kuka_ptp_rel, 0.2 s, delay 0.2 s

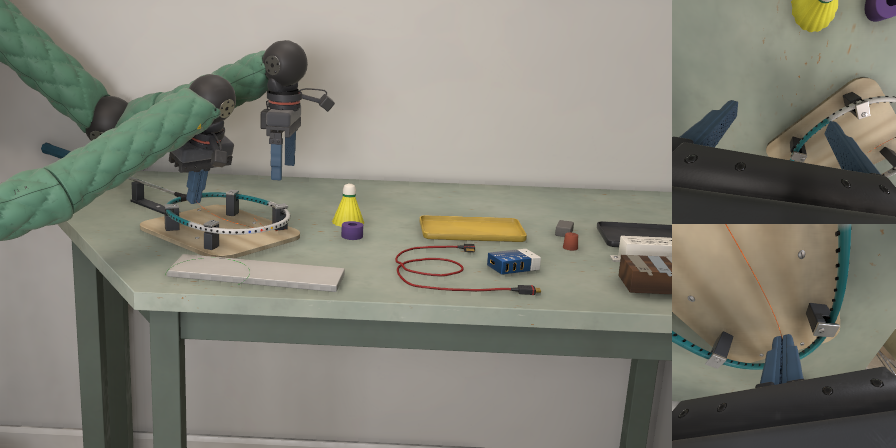R joints 40 6 -49 90 54 -108 101, 698 146 867, -23 20 -95, -65 -76 0, 0. L joints 37 24 -24 90 36 -115 24, 842 279 903, 0 0 -100, 0 -100 0, 110. Torso joints 768. Camera 1249 -1552 1388, -15 94 -31, 99 17 3

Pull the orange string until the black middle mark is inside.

R: PTP_REL {A1 0.03, A2 0.01, A3 -0.04, A4 -0.03, A5 -0.06, A6 0.03, A7 -0.03}
R: GRIP(46.7)
